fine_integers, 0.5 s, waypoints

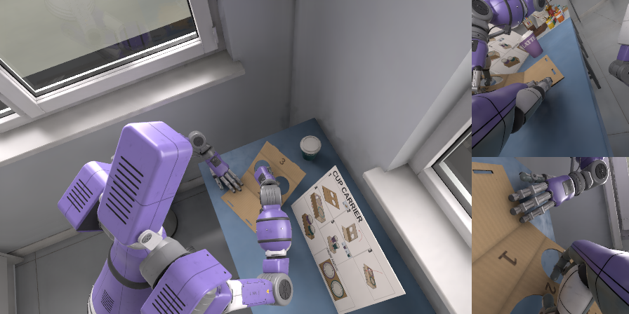R 548 -23 58, 61 -4 -79, 7 100 0, 13, tips 17 26 107, 18 65 108, 6 44 63, -10 43 56. L 427 159 -25, 2 -12 -99, 5 99 -12, 30, tips 55 -104 74, 27 -143 97, 5 -155 100, -17 -144 98. Base. Camera 164 -386 1276, 26 39 -88, 68 -72 -12
54788,-2322,5777,837,24871,-326,1342,1746,2620,10742,1809,6486,10822,628,4437,6328,-996,4257,5598,42702,15873,-2477,840,31160,-1928,2987,5500,-10395,7434,2701,-14299,9734,461,-15467,10040,-1741,-14370,9829,0,0,0

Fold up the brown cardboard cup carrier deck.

52098,-2010,8574,734,21338,-418,0,1798,3398,10315,1946,5589,10391,630,4444,6327,-994,4261,5590,42428,16422,-3801,792,31390,-559,1453,5515,-10389,7436,2704,-13998,10062,253,-12941,12153,-1849,-14289,10026,-32,-3,-2
